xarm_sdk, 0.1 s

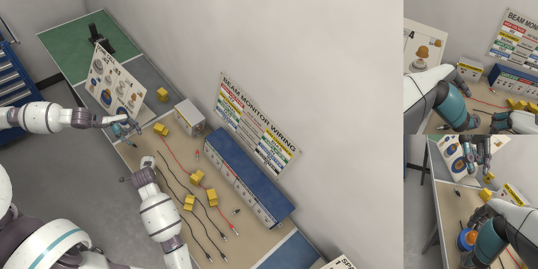R 506 -114 923, -1 -3 -100, 88 47 -2, 62, tips 21 17 153, 34 99 154, 9 99 154. L 590 26 1029, -5 -78 -63, -100 7 0, 29, tips 21 -24 153, 22 -92 155, 9 -54 92. Camera 116 -538 2293, 46 21 -86, 53 -85 8
right.set_servo_cartesian([506.2, -114.5, 922.7, -178.9, 1.1, 117.9])
right.set_gripper_position(443)
right.move_thumb(21.4, 16.7, 152.9)
right.move_index(34.2, 99.0, 154.4)
right.move_middle(9.4, 99.2, 154.0)
left.set_servo_cartesian([590.1, 26.3, 1029.4, -179.9, -51.1, -94.0])
left.set_gripper_position(210)
left.move_thumb(21.5, -23.5, 153.5)
left.move_index(21.7, -92.3, 155.0)
left.move_middle(8.7, -54.4, 92.3)

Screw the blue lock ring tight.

right.set_servo_cartesian([506.7, -114.8, 922.7, -179.6, -0.3, 139.9])
right.set_gripper_position(442)
right.move_thumb(21.6, 16.8, 152.9)
right.move_index(34.2, 99.5, 154.3)
right.move_middle(8.5, 98.8, 153.9)
left.set_servo_cartesian([590.3, 27.0, 1028.5, -180.0, -51.2, -93.9])
left.set_gripper_position(213)
left.move_thumb(21.3, -23.5, 153.5)
left.move_index(21.8, -93.0, 155.0)
left.move_middle(8.7, -54.8, 92.3)
